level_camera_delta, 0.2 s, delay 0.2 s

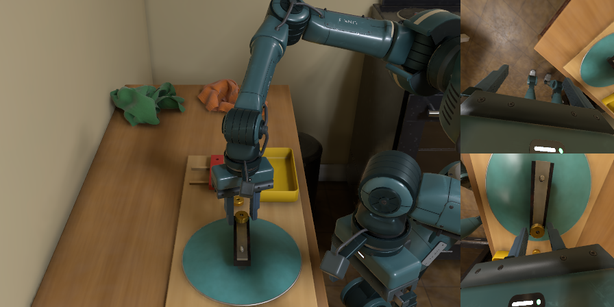R 19 665 749, -1 100 0, -96 0 -30, 38. L 181 559 448, 0 100 0, -44 0 90, 110. Base. Camera 752, 0 57 82, 100 1 0

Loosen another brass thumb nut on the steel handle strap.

R500500500499500501479 B500500500
